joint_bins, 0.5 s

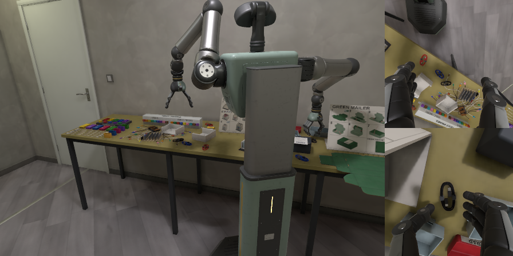R joints 91 79 -123 83 -59 4 14, 405 -598 68, -1 0 -100, 15 99 0, 57, tips 0 -38 145, 23 36 146, 0 36 147, -23 36 147. L joints 153 -17 146 132 32 28 81, 403 328 337, 0 1 -100, 0 100 1, 126, tips 0 76 145, 23 -74 147, 0 -74 147, -23 -74 147. Torso joints 826. Base. Camera -979 451 659, 94 -13 -32, -16 -99 -4

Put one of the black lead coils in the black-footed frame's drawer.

124 125 127 119 131 133 127 114 128 128 128 128 128 128 128 128 128 128 128 128 128 128 128 128 128 128 128 255 128 128 128 128 128 128 128 128 128 128 128 128 128 128 128 128
